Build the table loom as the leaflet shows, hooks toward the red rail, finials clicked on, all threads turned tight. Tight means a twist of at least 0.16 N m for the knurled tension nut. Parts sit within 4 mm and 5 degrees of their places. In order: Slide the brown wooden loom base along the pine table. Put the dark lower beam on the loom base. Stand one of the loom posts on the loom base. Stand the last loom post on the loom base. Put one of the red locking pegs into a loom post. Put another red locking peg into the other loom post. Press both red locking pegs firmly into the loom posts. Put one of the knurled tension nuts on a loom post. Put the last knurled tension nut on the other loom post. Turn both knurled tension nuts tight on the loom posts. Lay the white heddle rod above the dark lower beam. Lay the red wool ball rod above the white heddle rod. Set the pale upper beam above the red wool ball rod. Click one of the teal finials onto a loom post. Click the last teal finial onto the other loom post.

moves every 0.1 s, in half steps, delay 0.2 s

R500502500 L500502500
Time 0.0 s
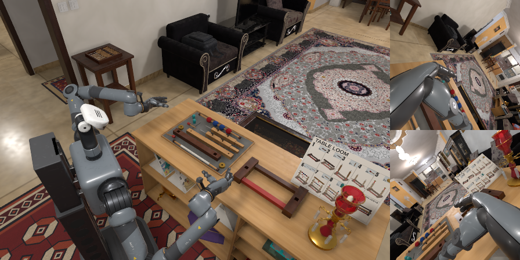C542 R531735436492529596600503507096t517487622i529606624m506607625r482607621e455781348 L462723554598517512517470406096t517513622i529394623m506393625r482393621e337706548

hold
L501506497498500501500
L502510493494502500500
L500514489487504500500
L501518485483504500500
L502520478479504501500
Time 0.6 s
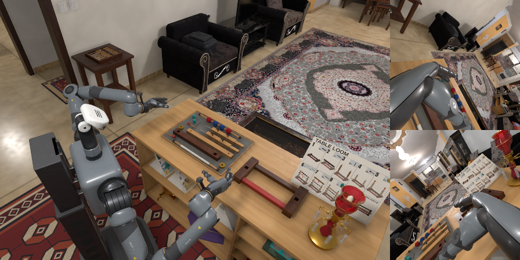C542 R531735436492529596600503507096t517487622i529606624m506607625r482607621e455781348 L463724553598518510516465408096t517513622i529394623m506393625r482393621e337706548

L503524473475506501500
L503524469470508500500
L503524463466508500500
L503524456461508499500e497510503
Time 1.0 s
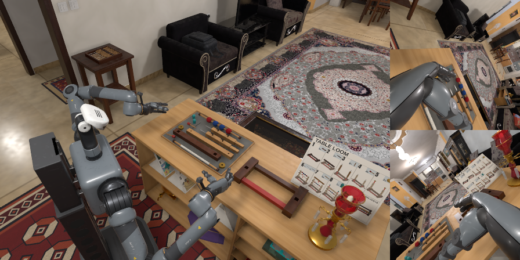C542 R531735436492529596600503507096t517487622i529606624m506607625r482607621e455781348 L463729547598520502513448416096t517513622i529394623m506393625r482393621e337707548

L503520450457508499500e498514505
L503514445452510496500
L504508441447510496500
L503500439443508495500
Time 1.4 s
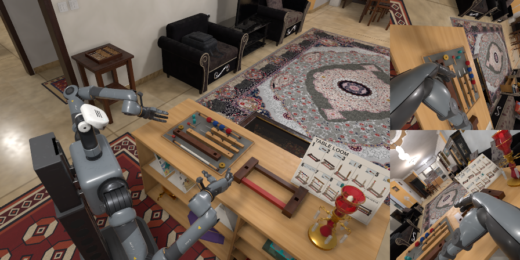C542 R531735436492529596600503507096t517487622i529606624m506607625r482607621e455781348 L464733535598517491507423437096t517513622i529394623m506393625r482393621e337709548

L504488437438506493500
L505478438435506490500e499516503
L506464442432504489500e500518504
L508450446428502488500e502516506
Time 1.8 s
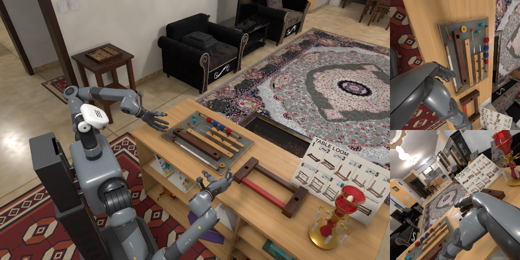C542 R531735436492529596600503507096t517487622i529606624m506607625r482607621e455781348 L465730521598506481501402478096t517513622i529394623m506393625r482393621e336710549

L509438454423500488500
L509424467418498485500
L511414483416494486500
L511408500414492487500
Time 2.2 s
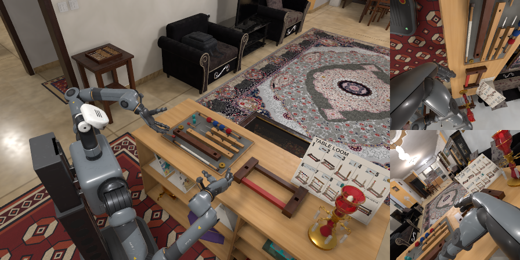C542 R531735436492529596600503507096t517487622i529606624m506607625r482607621e455781348 L467715511598486485492407536096t517513622i529394623m506393625r482393621e336713550

L511408517412490486500
L511412534410488488500
L510418552407486491500
L511428564406486494500
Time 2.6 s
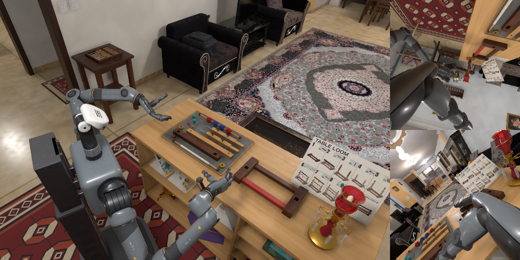C542 R531735436492529596600503507096t517487622i529606624m506607625r482607621e455781348 L469694515597476508481450584096t517513622i529394623m506393625r482393621e337716551

L513444576408486498500
L516464584407486502500
L517482587407486507500
L520502584411486512500
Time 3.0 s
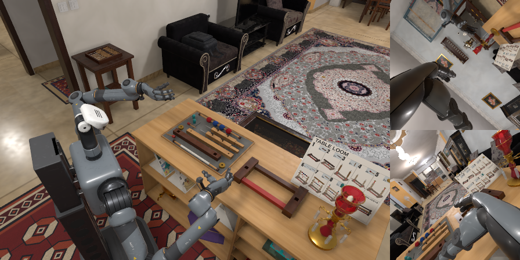C542 R531735436492529596600503507096t517487622i529606624m506607625r482607621e455781348 L473682532594491532470517594096t517513622i529394623m506393625r482393621e339722553

L520522578412488515500e513506506
L521538569413490519500e515510507
L523552556417492524500e518508508
L523564540420494527500e518504508
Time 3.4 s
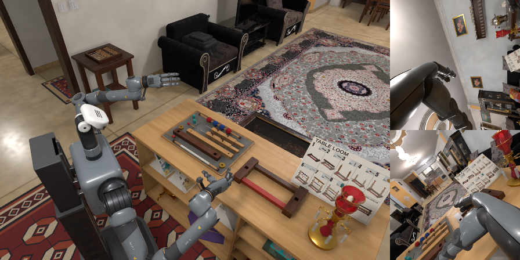C542 R531735436492529596600503507096t517487622i529606624m506607625r482607621e455781348 L477686549590526535457567561096t517513622i529394623m506393625r482393621e342725554

L521572528423494528500e518508508
L519578517428496531500e520508508
Re506496498 L516580503433498533500e520502508
Re506494498 L512580493437500536500e520500508
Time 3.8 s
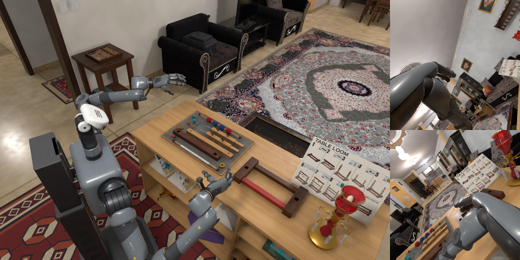C542 R531735436492529596600504507096t517487622i529606624m506607625r482607621e455781348 L482702555579560512439578515096t517513622i529394623m506393625r482393621e346728556

Re506496500 L505580485442500538500e522502507
L500578477448502543500e522502509
L492574473455504544500e527500509
L485564471465504543500e524504508
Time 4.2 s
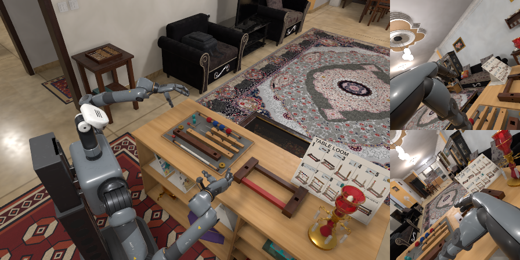C542 R531735436492529596600503507096t517487622i529606624m506607625r482607621e455781348 L482720551558579480418556484096t517513622i529394623m506393625r482393621e350729558

L482552475474504539500e526504507
L481540477481506535500e522502507
L478534480486506531500e521496505
L479528484490506525500e518496504
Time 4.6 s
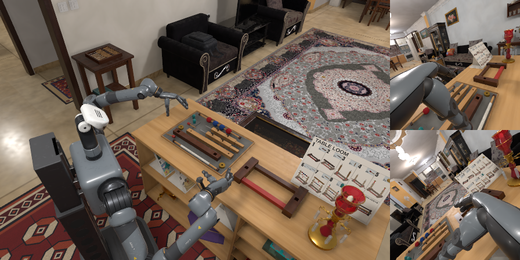C542 R531735436493529596600503507096t517487622i529606624m506607625r482607621e455781348 L478732544531586459406524478096t517513622i529394623m506393625r482393621e355731559

L483522487493506522500e512498504
L483516489494506519500e512500504
L486514490495504515500e510500503
L491510493495504510500e510504503
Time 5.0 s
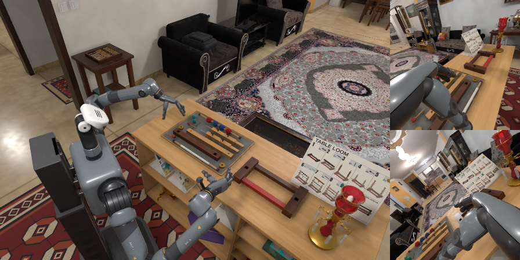C542 R531735436492529596600503507096t517487622i529606624m506607625r482607621e455781348 L473737541514587453402506481096t517513622i529394623m506393625r482393621e358731560

L494506496498502507500
hold
L497502499
hold
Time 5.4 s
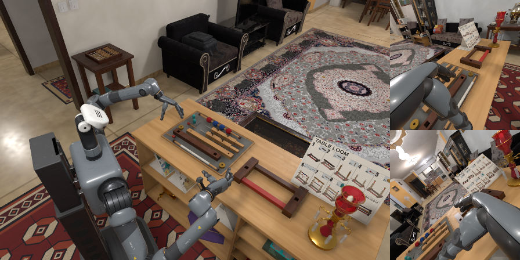C542 R531735436492529596600503507096t517487622i529606624m506607625r482607621e455781348 L472738540509587451402500482096t517513622i529394623m506393625r482393621e359731560

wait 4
L500504500
hold
hold
hold
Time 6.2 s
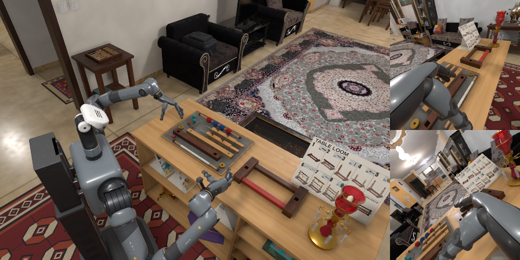C542 R531735436492529596600503507096t517487622i529606624m506607625r482607621e455781348 L471738540509587451402500482096t517513622i529394623m506393625r482393621e358731560

hold
R495498504503498501500
R491490510508496504500e508492497
R485480516513494506500e511488494
R478472521519490510500e512486493
R471464526523488515500e517486494
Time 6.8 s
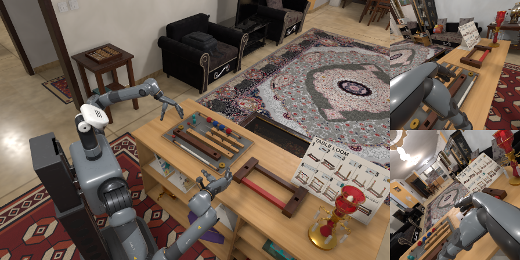C542 R529733438490525596599505509096t517487622i529606623m506607625r482607621e455780348 L471738540509587451402500482096t517513622i529394623m506393625r482393621e358731560

R466458530527486520500e519484493
R462450529532482524500e519480493
R460444530534480530500e521478492
R461440527537478536500e523476492
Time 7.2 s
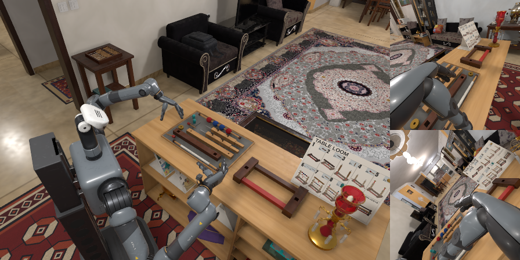C542 R522723444479504598597515521096t517487622i529606623m506607625r482607621e458777346 L471739540509587451402500482096t517513622i529394623m506393625r482393621e358731560

R464438524539476543500e522474490
R469438520541476553500e522470490
R476440515540476562500e524468489
R488444513538474569500e524466489
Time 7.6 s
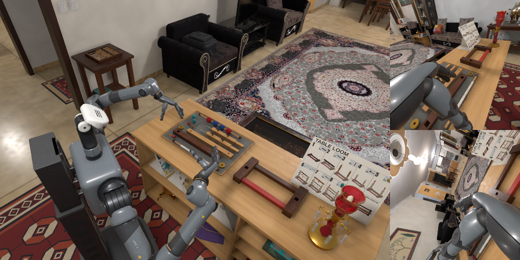C542 R513708450466468589584533544096t517487622i529606623m506607625r482607621e462772344 L471738540509587451402500482096t517513622i529394623m506393625r482393621e358731560

R502452512537474576500e524464491
R519462510534476586500e524462491
R532470512532476593500e527460492
R541478513531476597500e526464497
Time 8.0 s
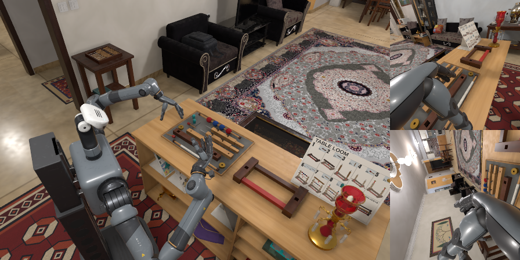C542 R512695452480430568548554570096t517487622i529606623m506607625r482607621e467765342 L471738540509587451402500482096t517513622i529394623m506393625r482393621e358731560

R550490516531478602500e527468503
R554506520529478607500
R553522527524478611500
R548542533520478612500
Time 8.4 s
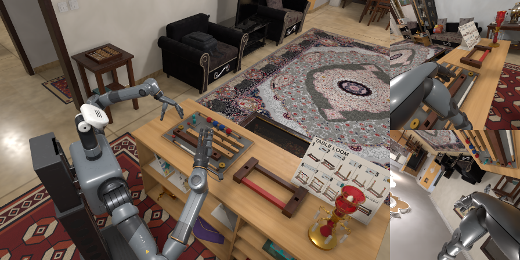C542 R524690454530418549491549587096t517487622i529606623m506607625r482607621e472760343 L471738540509587451402500482096t517513622i529394623m506393625r482393621e358731560

R540564541514480614500
R529582545509482616500e525464506
R515598546503486614500e522470507
R496612546499488613500
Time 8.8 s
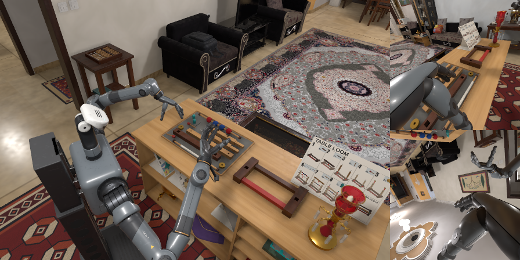C542 R536702462578460548450508587096t517487622i529606623m506607625r482607621e477754345 L471738540509587451402500482096t517513622i529394623m506393625r482393621e358731560

R482616539494494611500
R472614527489498609500
R470602511487504603500
R478584493487512598500
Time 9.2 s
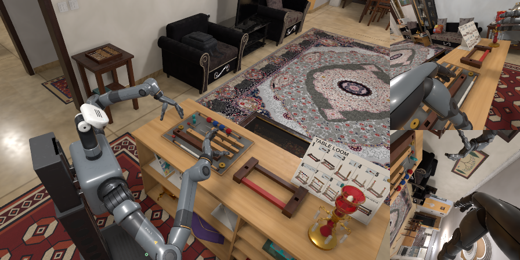C542 R535729472578532553457465583096t517487622i529606623m506607625r482607621e481749346 L471738540509587451402500482096t517513622i529394623m506393625r482393621e358731560

R490560478488522594500
R498534467488528590500
R503512461490530583500
R500498460492532576500e507476502
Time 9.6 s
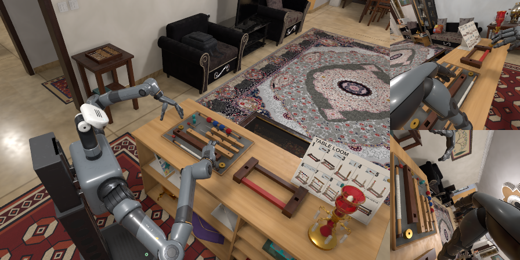C542 R530747469540582541500455589096t517487622i529606623m506607625r482607621e483742346 L471738540509587451402500482096t517513622i529394623m506393625r482393621e358731560

R497488463493530569500e504484500
R492482467494526560500
R489478470494524553500
R486478473494520547500
